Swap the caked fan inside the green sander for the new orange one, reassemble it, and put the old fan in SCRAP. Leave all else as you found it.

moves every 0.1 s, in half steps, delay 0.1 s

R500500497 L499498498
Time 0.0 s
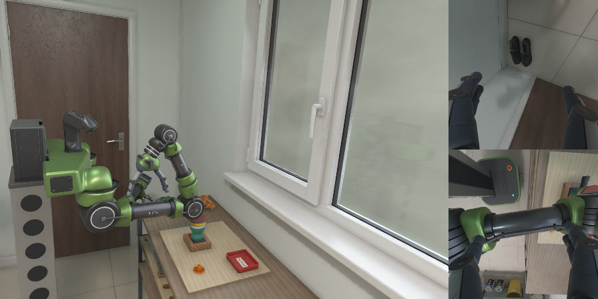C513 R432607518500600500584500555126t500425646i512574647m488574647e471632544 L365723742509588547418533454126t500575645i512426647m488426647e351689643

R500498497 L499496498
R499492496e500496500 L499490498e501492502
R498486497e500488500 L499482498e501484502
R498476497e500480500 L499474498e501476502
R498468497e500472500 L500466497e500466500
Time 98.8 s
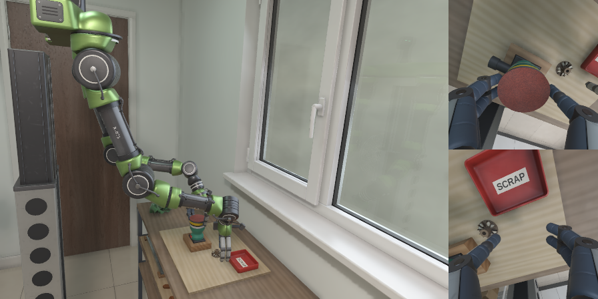C513 R510669518500600500517500401075t500454645i512545647m488546647e432585484 L480655560500600500573500432071t500546645i512459647m488458647e382585576

L498500501500604500500t500482499i500511499m500512499
L498498501500632500500t500481498i500512498m500513498
L498498501497646500500t500480497i500513498m500514498
L497498500497650500500i500513498
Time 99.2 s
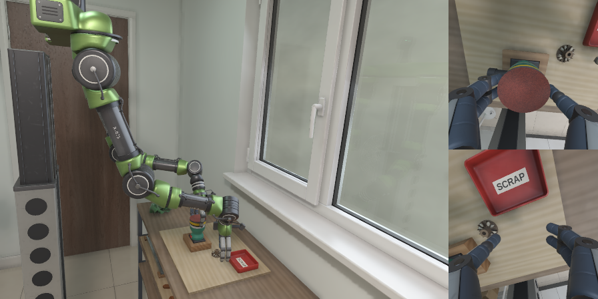C513 R510669518500600500517500401075t500454645i512545647m488546647e432585484 L480656560499600501534501406067t500544645i512460647m488460646e389583577

L497498500497652500500t500481498
L497496500498654501500
L496496501500654503500
L497496502500654503500
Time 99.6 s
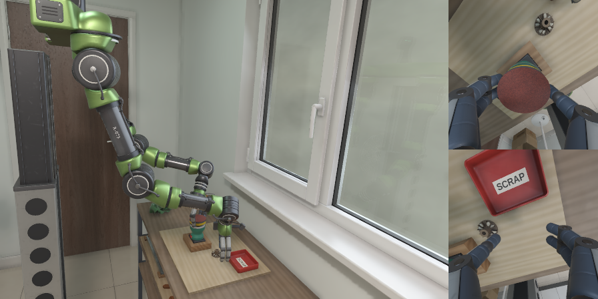C513 R510669518500600500517500401075t500454645i512545647m488546647e432585484 L480656560501600501455501411067t500544645i512460646m488460646e404575576

L497496502500654503500
L497496502500654503500
L494496502501654502500
L494496502503654500500
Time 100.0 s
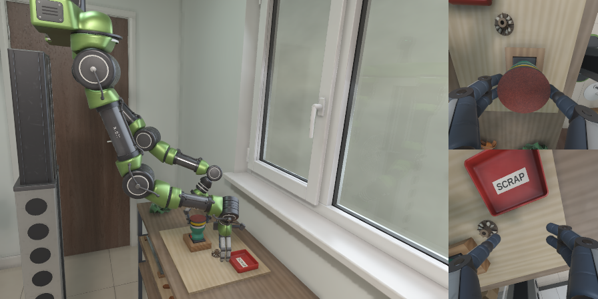C513 R510669518500600500517500401075t500454645i512545647m488546647e432585484 L480656560501600500407501463067t500544645i512460646m488460646e418564571

L494498502503654500500
L497498502503652500500
L497498502503652500500
L497498502503652500500
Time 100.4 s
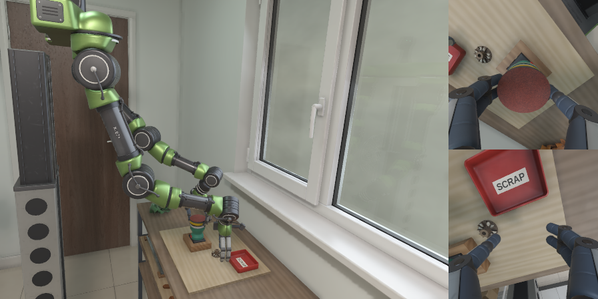C513 R510669518500600500517500401075t500454645i512545647m488546647e432585484 L480656560501600499415501553067t500544645i512460646m488460646e416564565

L497498502503654500500
L497498502503654500500
L497498502502654499500
L497498502502654499500
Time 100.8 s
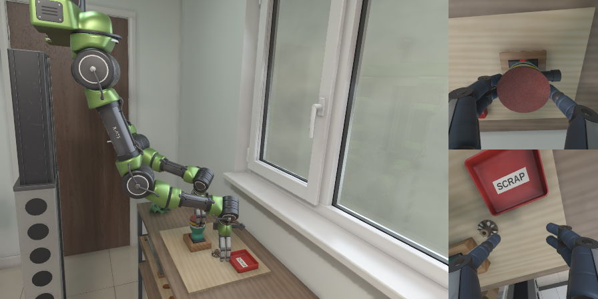C513 R510669518500600500517500401075t500454645i512545647m488546647e432585484 L480656560500600499482501598067t500544645i512460646m488460646e403574564

L497498502500654497500
L497498502500654497500
L497496502502644496500
L500496503502606496500
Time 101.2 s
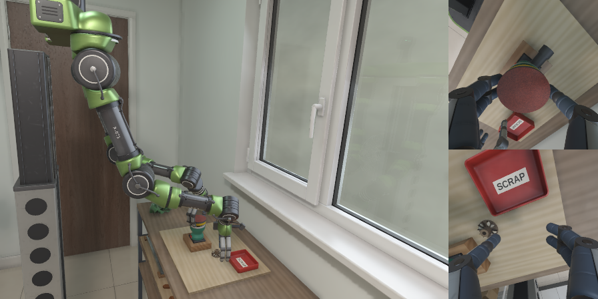C513 R510669518500600500517500401075t500454645i512545647m488546647e432585484 L480656560499600499561502579067t500544645i512460646m488460646e387583568

hold
L500496503500526497500
hold
hold
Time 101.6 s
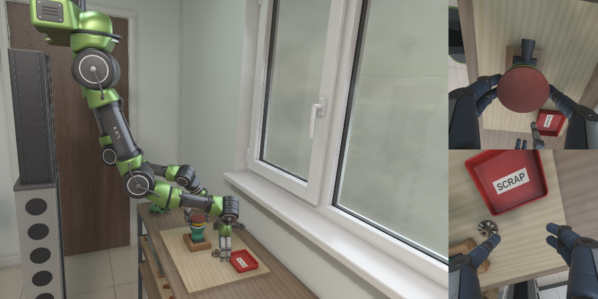C513 R510669518500600500517500401075t500454645i512545647m488546647e432585484 L480656560500600500589500545067t500543645i512459646m488459646e381585571

hold
Lt500487499i500511499m500511499
L497496500500498500500t500496500i500504500m500504500
L497494500500496500500t500501500i500499500m500499500
L497496500500492500500t500502500i500498500m500498500
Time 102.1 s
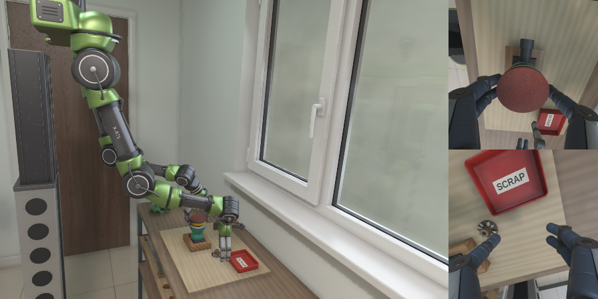C513 R510669518500600500517500401075t500454645i512545647m488546647e432585484 L480656560500600500590500544068t500543645i512459646m488458646e380585571

L498496501500484500500t500503500i500497500m500497500
L497498500500470500500t500504500i500496500m500496500
L497498500500434500500t500505500i500494500m500495500
L497500500500396500500t500503500i500496500m500497500
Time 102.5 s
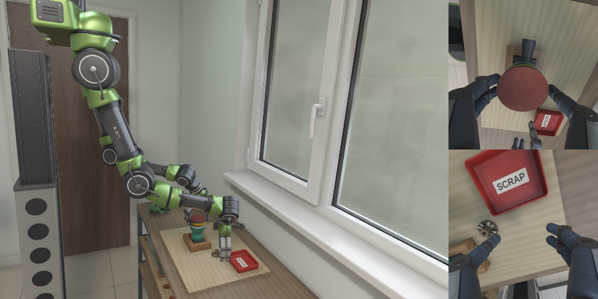C513 R510669518500600500517500401075t500454645i512545647m488546647e432585484 L480655560500600500586500550074t500546645i512455647m488455646e381585570

L498498501502368499500
L500498500502354499500
L501496502502350499500
L500496503503348500500
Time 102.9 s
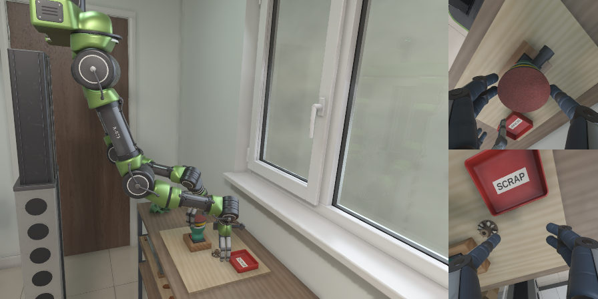C513 R510669518500600500517500401075t500454645i512545647m488546647e432585484 L479656560499600499550501586080t500549645i512452647m488452646e391581567

L498496504503346500500
L496496505504346502500
L495494504502348503500
L495494504501348502500
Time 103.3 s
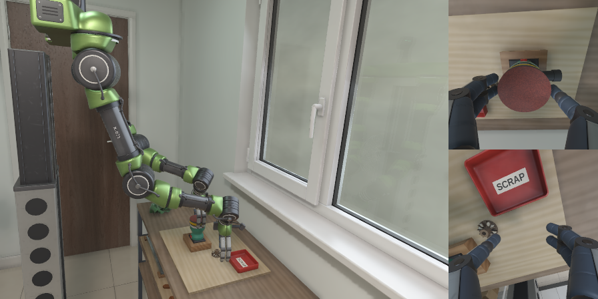C513 R510669518500600500517500401075t500454645i512545647m488546647e432585484 L480656560501600499460501592080t500549645i512452647m488452646e407572564

L495494504501348502500
L495496504501346502500
L495496504500346503500
L495496504500346503500
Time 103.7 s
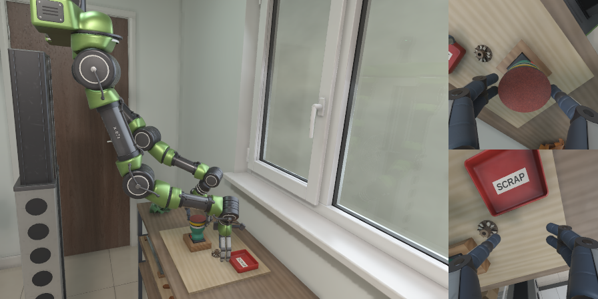C513 R510669518500600500517500401075t500454645i512545647m488546647e432585484 L480656560501600500406501533080t500549645i512452647m488452646e418563566

L495496504498348501500
L494496502498348501500
L493496500498348501500
L493496500498346501500
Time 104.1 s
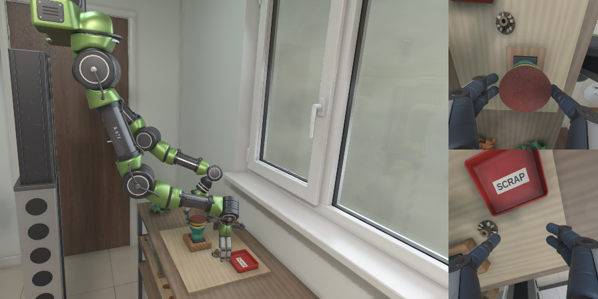C513 R510669518500600500517500401075t500454645i512545647m488546647e432585484 L480656560501600501412501453080t500549645i512452647m488452646e415566573

L493496500497346500500
L494498499497346500500
L494498499497346500500
L494498499497348500500
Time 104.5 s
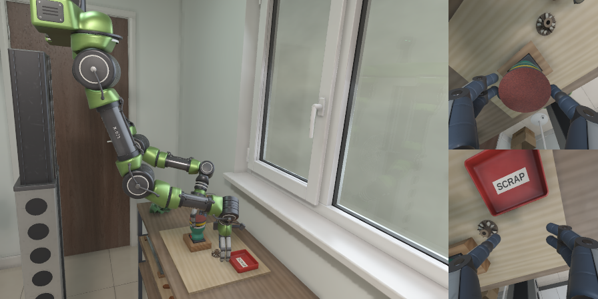C513 R510669518500600500517500401075t500454645i512545647m488546647e432585484 L480656560500600502476502403080t500549645i512452647m488452646e401577577

L494496499499348498500
L496496498498356497500
L498496497498394497500
L498496497496438495500
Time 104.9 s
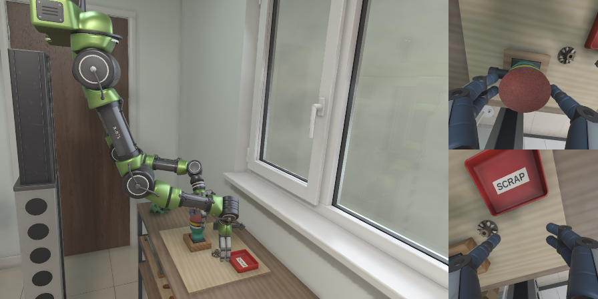C513 R510669518500600500517500401075t500454645i512545647m488546647e432585484 L480656560498600501555502416080t500549645i512452647m488452646e386584576

hold
hold
hold
hold
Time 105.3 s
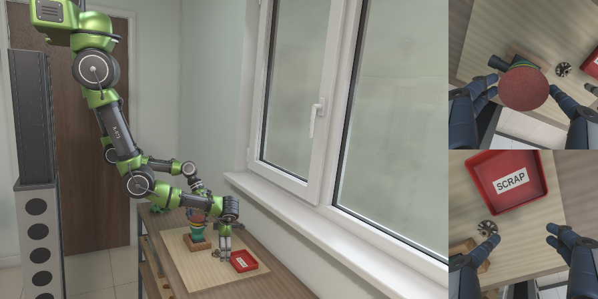C513 R510669518500600500517500401075t500454645i512545647m488546647e432585484 L480655560500600499575500434080t500549645i512452647m488452646e381585576

L497500500t500495500i500504500m500505500
L497502500501502502500i500505500
Lt500494500i500505500m500505500
L498500501500504500500t500495500i500505500m500505500
